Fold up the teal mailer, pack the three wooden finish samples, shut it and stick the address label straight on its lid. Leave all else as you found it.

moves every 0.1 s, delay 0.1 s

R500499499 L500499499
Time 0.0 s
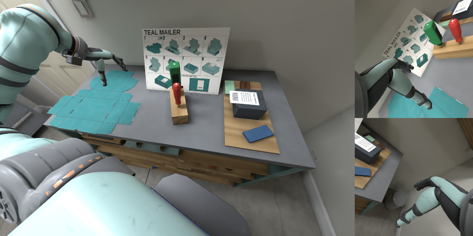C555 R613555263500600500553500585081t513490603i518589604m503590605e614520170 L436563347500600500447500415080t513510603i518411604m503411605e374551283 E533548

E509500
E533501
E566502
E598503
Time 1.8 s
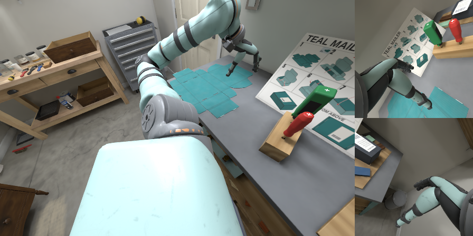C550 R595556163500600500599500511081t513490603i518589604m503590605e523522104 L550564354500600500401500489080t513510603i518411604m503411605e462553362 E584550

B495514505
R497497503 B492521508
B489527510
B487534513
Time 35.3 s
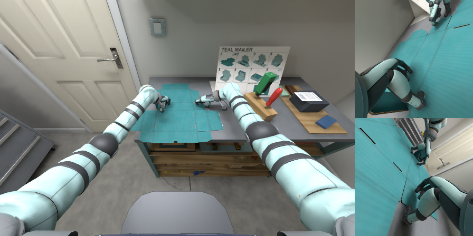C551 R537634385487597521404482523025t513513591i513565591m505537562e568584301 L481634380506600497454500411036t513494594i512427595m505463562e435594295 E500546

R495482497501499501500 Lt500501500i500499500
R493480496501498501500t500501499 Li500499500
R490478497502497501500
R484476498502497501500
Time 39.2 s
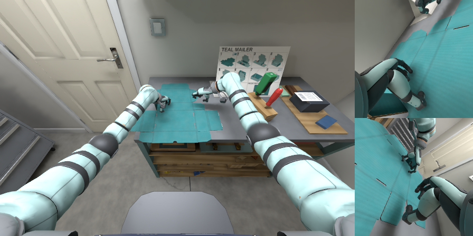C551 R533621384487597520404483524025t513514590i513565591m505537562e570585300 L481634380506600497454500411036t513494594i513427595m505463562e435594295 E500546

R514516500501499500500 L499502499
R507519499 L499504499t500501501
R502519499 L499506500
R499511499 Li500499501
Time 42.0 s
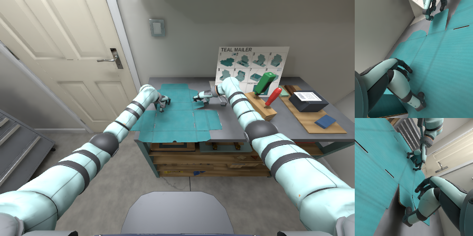C551 R533626386486596523403482519028t512511591i513565591m505537562e567583303 L481634381505600497455499411038t511495595i512426595m505463562e435594296 E500546

R463486498502496502500t504505498 Li501499501
R457497498502496502500t505504499 Lt503498501
R457509499502495502500 Li501500501
R462520499502495502500t506498501
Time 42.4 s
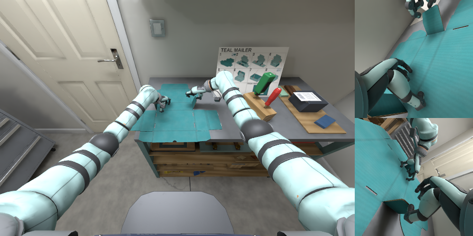C551 R519617386483595525403479512020t511518588i513565591m505537562e562582305 L481634382506600497454500411037t512494595i513425596m505463562e436594297 E500546

R468522499503496503500t504497501 Lt502498501i499501500
R477521499503496503500t501498501 Lt502498501i499501500
R485521499502497502500t500498501 Li499501500
R491517498502498501500t498498501e480470510 Li499502500
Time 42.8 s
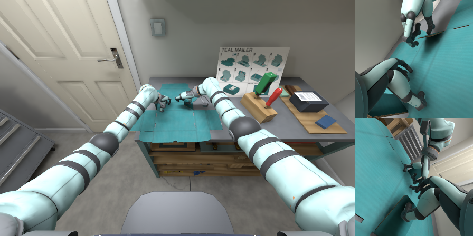C551 R506627385478594527403476504023t517515590i513565591m505537562e553579305 L481634381506600497454500411038t513495594i514425595m505463562e436594296 E500546

R496509497t498498501e487478508
Rt497499501e496492503 Li499502501
Lt503498501i499502501
Rt498499501 Li499503501
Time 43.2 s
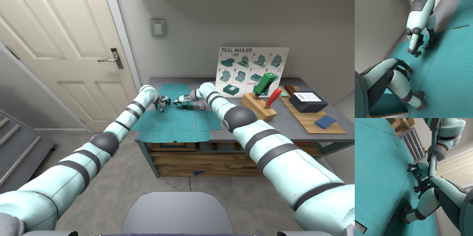C551 R503632385477593528403475502025t515514590i513565591m505537562e547571308 L481634381506600497454500411037t513494594i513426595m505463562e436593297 E500546

Rt498499501
R501499500e503507499
R505491500499500499500t498498501e514524493
R508483500498501498500e521527492 Lt504498501
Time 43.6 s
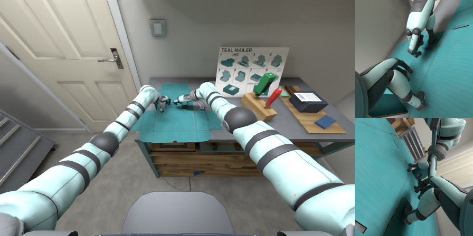C551 R504631385477593528403476502025t513513591i513565591m505537562e548572307 L481634381506600497454500411037t513495594i512426596m505463562e436594296 E500546

R512478499496503497500t499499500
R517475499494507497500
R517473497493511497500t501501500 Lt504497501i500503500
R510472492491516496500
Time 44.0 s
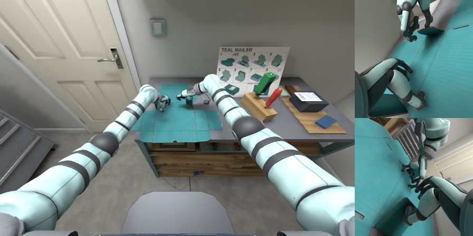C551 R509621384484596523403481512026t512512591i513565591m505537562e557580305 L481634381506600497454500411037t513495594i512427596m505463562e436594296 E500546

R504478491492514497500
R501490495496507499500t501501499
hold
hold
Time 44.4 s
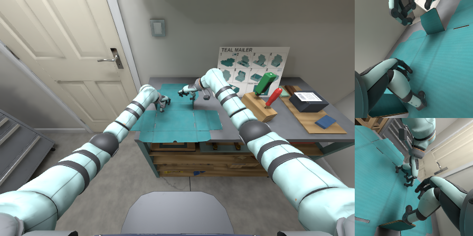C551 R512614382491598517405486528025t513513591i513565591m505537562e563584303 L481634381506600497454500411037t513495594i512427595m505463562e436594296 E500546

R500499500 Li500502501
Li500501501
hold
R501500500 Lt504497502
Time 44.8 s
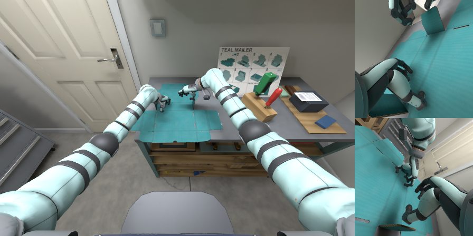C551 R512614382491598517405486528025t514514590i513565591m505537562e563584303 L481634381506600497454500411037t514495594i512428595m505463562e436594296 E500546

hold
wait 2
R494503488496500498500 L494495486t501494497i501505496
R488506477491499497500 L488484472501500499500t500495496
R488506474491498497500 L489479462504502498500t498497496
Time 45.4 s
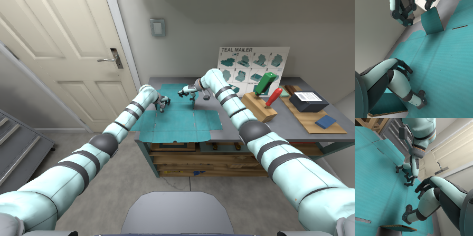C551 R511615379492599515405488529025t514514590i513565591m505537562e563584302 L480633378506600496454499411033t515492595i513429595m505463562e434595294 E500546

R490505477493497497500 L494483452506505497500t499497498i500503499
R494506481496495498500 L501491444509508495500t499496499i500507499
R497506485497495498500 L506498439510510494500t500488498i502514496m500500498
R499507487498495498500 L507501438511511494500t500498500i500501500m500500501
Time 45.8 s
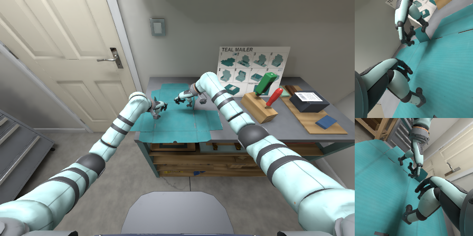C551 R507619369496600504403495525025t514514590i513565591m505537562e563587300 L478627359510599506449511415025t513487591i513435591m505463562e422608279 E500546

R498507487498495498500 L507502438511512494500t500502500i499494501m500500501
R498507487498495498500 L508501437511512494500
R498507488498495498500 L507500441511511494500t500503500
R499503492 L504500462507507496500i500499500
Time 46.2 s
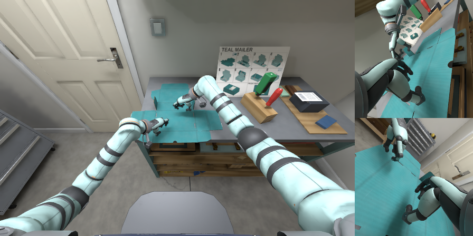C551 R506622364499600501402499518025t514514590i513565591m505537562e563589299 L481627333521596521437529428023t513485590i513435591m505464562e413617255 E500546

L502500486
hold
R501500500
hold
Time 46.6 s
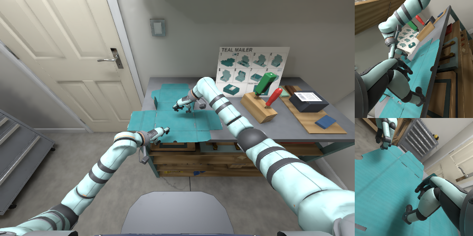C551 R506624363500600500401500515025t514514590i513565591m505537562e563590299 L482628324525593526434536434025t514487590i513434591m505463563e410618246 E500546

R500498498t500498503i500503504m500500503
Rt502493510i501510511m499504519
Rt500485513i502518512m498523536
Rt501480509i504519507m499544537
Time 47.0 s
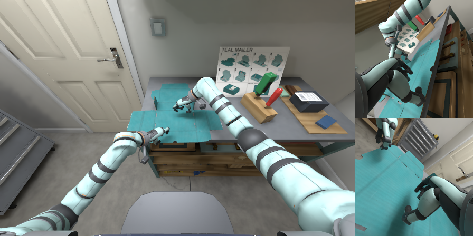C551 R506623362500600500401500515030t514511594i513570597m505536569e563590299 L482628324525593525434536434025t514487590i513434591m505463563e410618246 E500546

Rt499484504i504511502m499546522
Rt499491500i503504500m500529505
Rt498496499m500514499
hold
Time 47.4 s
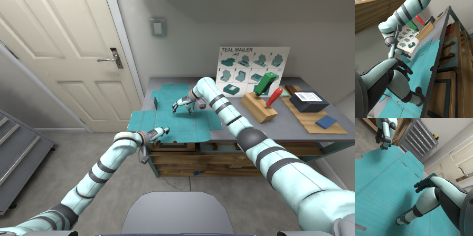C551 R506624362500600500401500515081t514490603i518589604m503585605e563590298 L482628324525593525434536434025t514487590i513434591m505463563e410618246 E500546

hold
hold
hold
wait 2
R500501499t500508502i500498501m500496501 L501501498e504502497
